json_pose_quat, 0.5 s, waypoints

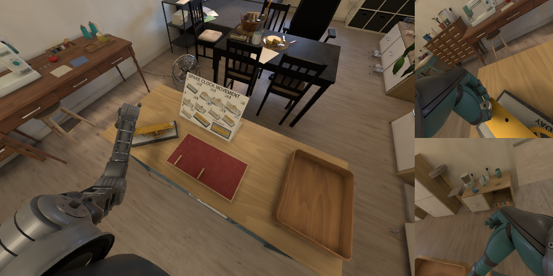R 255 -553 293, 78 25 -57, 9 -95 -29, 96, tips 15 -12 123, 21 106 124, 4 106 125, -13 107 122. L 326 700 93, 0 0 -100, 47 -88 0, 20, tips 16 -30 124, 24 -63 125, 6 -65 125, -10 -40 65. Base. Head 36 59. Camera 215 40 786, 42 31 -85, 59 -81 0
{"right": {"position": [0.255, -0.553, 0.293], "rotation": [0.151, -0.886, 0.022, -0.437], "gripper": 0.096, "thumb": [0.015, -0.012, 0.123], "index": [0.021, 0.106, 0.124], "middle": [0.004, 0.106, 0.125], "ring": [-0.013, 0.107, 0.122]}, "left": {"position": [0.326, 0.700, 0.093], "rotation": [0.002, 0.970, 0.243, 0.002], "gripper": 0.020, "thumb": [0.016, -0.030, 0.124], "index": [0.024, -0.063, 0.125], "middle": [0.006, -0.065, 0.125], "ring": [-0.010, -0.040, 0.065]}, "base": [0.000, 0.000, 0.000], "head": [0.629, 1.024]}

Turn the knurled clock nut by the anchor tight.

{"right": {"position": [0.254, -0.553, 0.293]}, "left": {"position": [0.324, 0.699, 0.091], "rotation": [0.004, 0.957, -0.290, 0.000], "gripper": 0.003, "thumb": [0.015, -0.047, 0.119], "index": [0.023, -0.056, 0.123], "middle": [0.006, -0.057, 0.123], "ring": [-0.010, -0.040, 0.060]}, "head": [0.628, 1.024]}
